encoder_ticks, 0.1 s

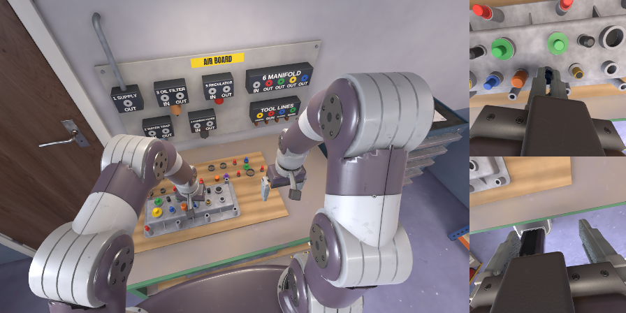R joints 10 7 17 126 0 31 -10, 336 -238 251, 0 0 -100, 0 -100 0, 94. L joints -22 35 37 84 -5 16 11, 455 34 91, 14 -3 -99, -26 -97 -1, 11. Torso joints 778. Base. Camera 13 -18 850, 63 -15 -76, -23 -97 0
2162,2124,2245,3476,2048,2396,1934,94,1798,2449,2471,3004,1994,2225,2177,11,778,0,0,2048

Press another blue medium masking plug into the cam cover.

2162,2125,2243,3473,2048,2400,1933,94,1799,2472,2475,2990,2000,2214,2170,0,777,0,0,2048
